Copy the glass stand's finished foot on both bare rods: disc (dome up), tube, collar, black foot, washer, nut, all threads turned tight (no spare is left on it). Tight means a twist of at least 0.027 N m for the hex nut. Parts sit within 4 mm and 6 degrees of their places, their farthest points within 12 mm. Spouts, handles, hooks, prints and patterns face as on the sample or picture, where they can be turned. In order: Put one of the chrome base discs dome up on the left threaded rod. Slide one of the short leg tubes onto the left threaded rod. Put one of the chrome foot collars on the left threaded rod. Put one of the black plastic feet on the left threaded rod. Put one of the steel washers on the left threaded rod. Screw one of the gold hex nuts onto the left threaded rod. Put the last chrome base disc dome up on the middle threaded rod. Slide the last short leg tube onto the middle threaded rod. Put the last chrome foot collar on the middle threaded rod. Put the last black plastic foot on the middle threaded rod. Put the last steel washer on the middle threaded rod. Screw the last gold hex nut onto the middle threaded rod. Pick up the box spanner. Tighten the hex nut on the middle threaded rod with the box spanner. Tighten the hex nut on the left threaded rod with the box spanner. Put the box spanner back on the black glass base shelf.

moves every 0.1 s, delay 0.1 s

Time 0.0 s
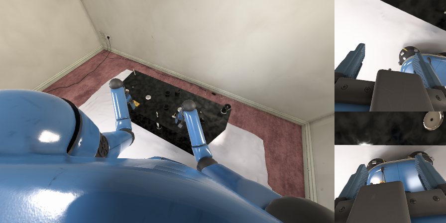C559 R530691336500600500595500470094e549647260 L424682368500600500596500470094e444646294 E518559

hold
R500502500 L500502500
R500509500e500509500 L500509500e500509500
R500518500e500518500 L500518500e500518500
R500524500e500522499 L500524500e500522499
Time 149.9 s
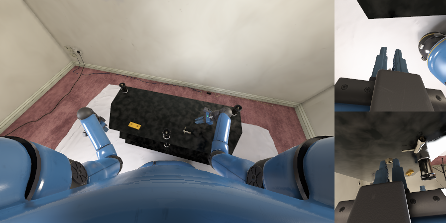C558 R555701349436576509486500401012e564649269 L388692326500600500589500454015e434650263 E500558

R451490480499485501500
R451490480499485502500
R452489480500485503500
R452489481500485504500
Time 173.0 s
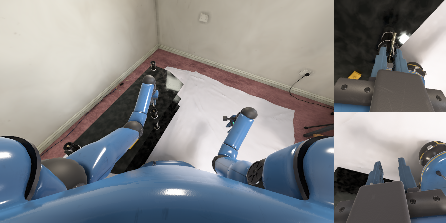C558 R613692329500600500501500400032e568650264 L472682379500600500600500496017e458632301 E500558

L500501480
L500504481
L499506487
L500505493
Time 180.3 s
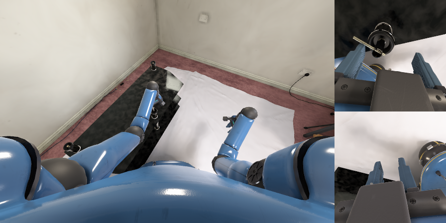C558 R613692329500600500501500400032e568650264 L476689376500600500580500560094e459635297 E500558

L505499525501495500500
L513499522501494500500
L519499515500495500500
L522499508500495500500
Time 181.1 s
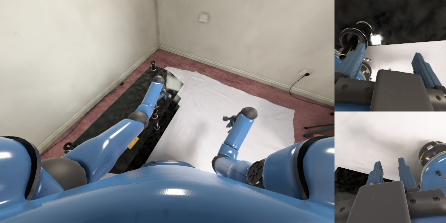C558 R613692329500600500501500400032e568650264 L486689387500600501570500572094e465623309 E500559

L504500487
L501500495
hold
hold
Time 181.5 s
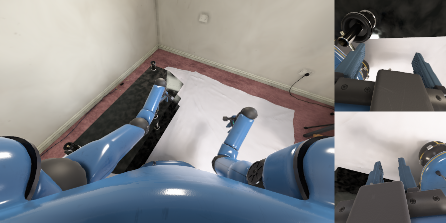C558 R613692329500600500501500400032e568650265 L489689381500600501566500575094e466628304 E500558

L495500491500498500500
L489499482500495500500
L483500482500494500500
L478500488500495500500
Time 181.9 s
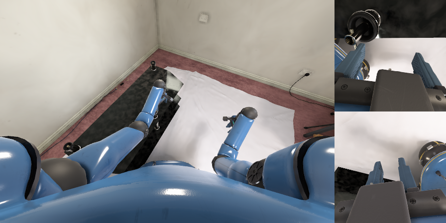C558 R613692328499600500501500400032e568650264 L486689377500600501563500577094e464632300 E500559

L474500497499495500500
L474500506499495500500
L477500514500495500500
L482500519500495500500
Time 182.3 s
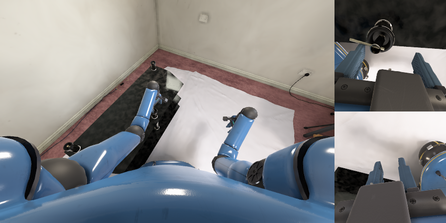C558 R613692329500600500501500400032e568650265 L476689376500600500557500582094e459635297 E500558

L490499524500495500500
L498499526500495500500
L508499524500495500500
L515499519501495500500
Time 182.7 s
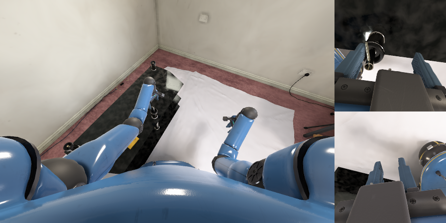C558 R613692329500600500501500400032e568650264 L471689387500600500550500587094e458624310 E500558

L520499511501495500500
L522499504500495500500
L521499495500495500500
L518500488501495500500
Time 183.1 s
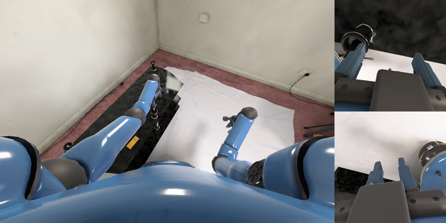C558 R613692329500600500501500400032e568650264 L479689391500600500543500590094e462619314 E500558

L512501481500494500500
L505499477500494500500
L495500477500495500500
L487500478500495500500
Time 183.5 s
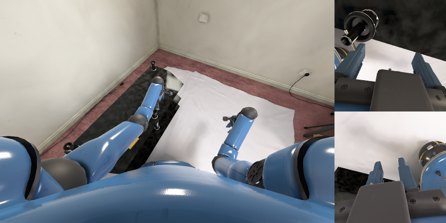C558 R613692329499600500501500400032e568650264 L484689384500600500535500594094e464627306 E500558

L480500484500495500500
L475500491500495500500
L473500500499495500500
L475500508499495500500
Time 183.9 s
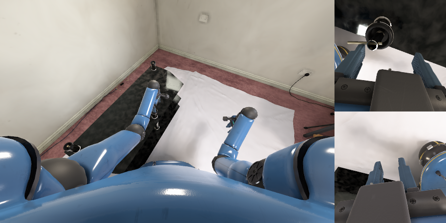C558 R613692329499600500501500400032e568650265 L476689376500600501528499596094e459635298 E500558

L479500515500495500500
L484500521500495500500
L493499524500495500500
L502499525501495500500
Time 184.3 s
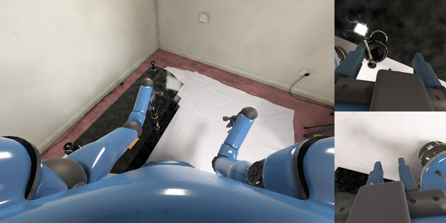C558 R613692329500600500501500400032e568650265 L467690382500600500520500598094e456631303 E500558

L510499521501495500500
L517499516500495500500
L521499508500495500500
L522499500500495500500
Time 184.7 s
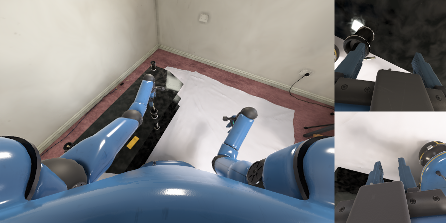C558 R613692329500600500501500400032e568650264 L471689392500600500513500599094e458620313 E500558

L520500491500495500500
L516500484501495500500
L509500478501495500500
L501500476500494500500
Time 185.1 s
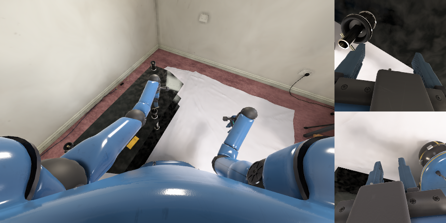C558 R613692329500600500501500400032e568650264 L479689389500600500505500600094e462623311 E500558

L492500477499495500500
L484500479499495500500
L478500485500495500500
L474500493500495500500
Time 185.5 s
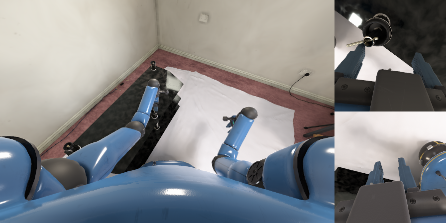C558 R613692329499600500501500400032e568650265 L476689379500600500496500600094e459633300 E500558

L473500502500495500500
L475500510500495500500
L481500517500495500500
L488499522500495500500
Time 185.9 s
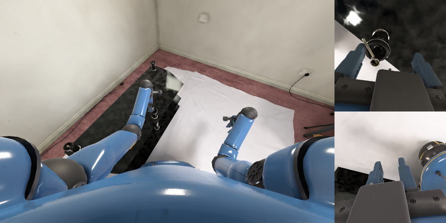C558 R613692329500600500501500400032e568650265 L465689379500600501489499599094e454634299 E500558

L496499523500495500500
L505499523500495500500
L513499519500494500500
L517499513500495500500
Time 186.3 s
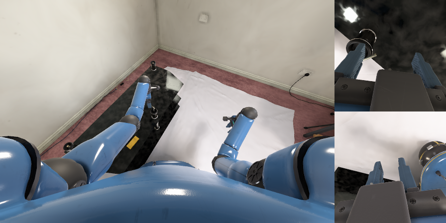C558 R613692329500600500501500400032e568650264 L463689389500600500481500598094e454625309 E500558

L512499506
L504499502501499500500
hold
L500500500500500500500
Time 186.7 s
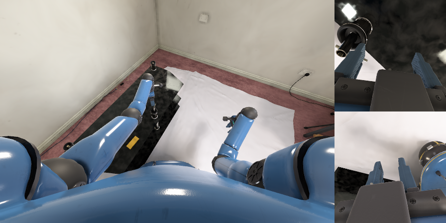C558 R613692329500600500501500400032e568650264 L467689392500600500476500597094e457620314 E500558

L500500500
hold
L501500499
L509500497500498500500
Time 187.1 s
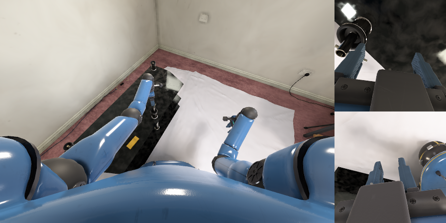C558 R613692329500600500501500400032e568650264 L468689392500600500476500597094e457620314 E500558

L518500494500496500500
L519499488500495500500
L514499481500494500500
L506500476500494500500
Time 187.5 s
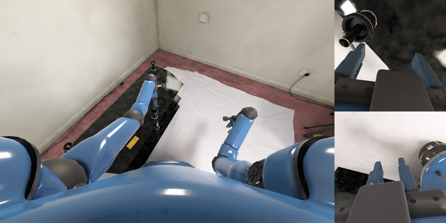C558 R613692328500600500501500400032e568650264 L474689390500600500471500596094e459623311 E500558

L498501475500495500500
L489501476500495500500
L482500480500495500500
L477500488499495500500
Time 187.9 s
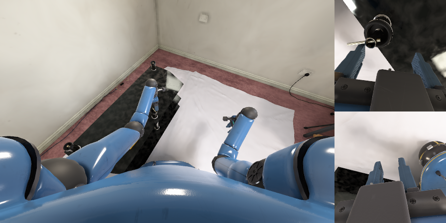C558 R613692329499600500501500400032e568650265 L473689379500600501463499593094e458633300 E500558

L474500496499495500500
L474500504500495500500
L477500512500495500500
L483499518500495500500
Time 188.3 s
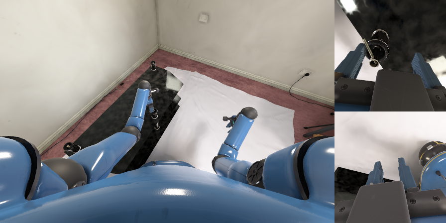C558 R613692329500600500501500400032e568650265 L462689377500600501456500590094e453636297 E500558

L491499522500495500500
L500499523500495500500
L508499521500495500500
L515499516500495500500
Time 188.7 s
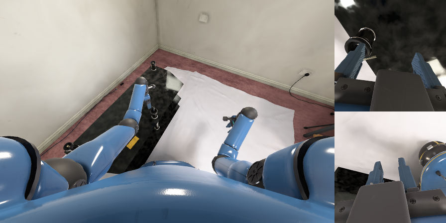C558 R613692329500600500501500400032e568650264 L458689386500600500449500586094e452629306 E500558

L520499509501495500500
L522500500501495500500
L522500492500495500500
L518500484500495500500
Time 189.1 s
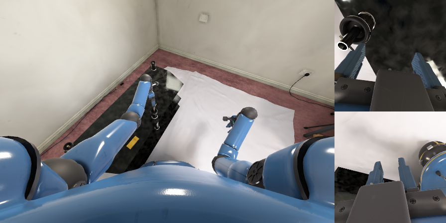C558 R613692329500600500501500400032e568650264 L466689390500600500442500582094e456624310 E500559

L512499478500495500500
L503500475500494500500
L495500474500494500500
L487500477500495500500
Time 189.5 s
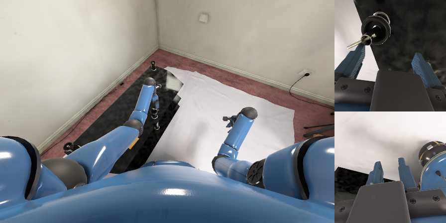C558 R613692329499600500501500400032e568650264 L471689381500600501435500576094e457632302 E500558

L480500482500495500500
L475501490499495500500
L473501498499495500500
L476500506500495500500
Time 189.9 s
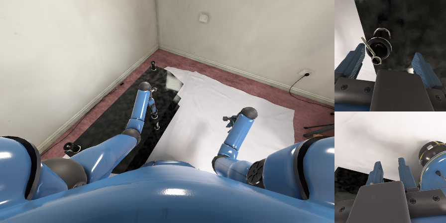C558 R613692329499600500501500400032e568650265 L463689373500600501429500571094e453638294 E500558

L480500513500495500500
L487499520500495500500
L494499523500495500500
L503499522500495500500
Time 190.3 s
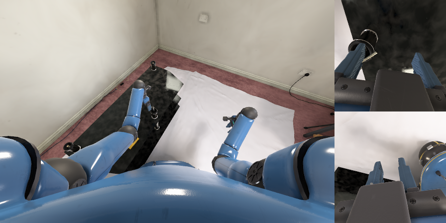C558 R613692329500600500501500400032e568650265 L455690378500600500424500565094e450635299 E500558

L511499519500495500500
L518499513500495501500
L522499505501495501500
L523499496501495500500
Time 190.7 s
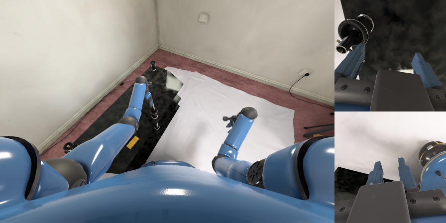C558 R613692329500600500501500400032e568650264 L459689387500600500419500559094e452628307 E500558

L521500488500495499500
L516500481500495500500
L510500477500495500500
L501500474500495500500
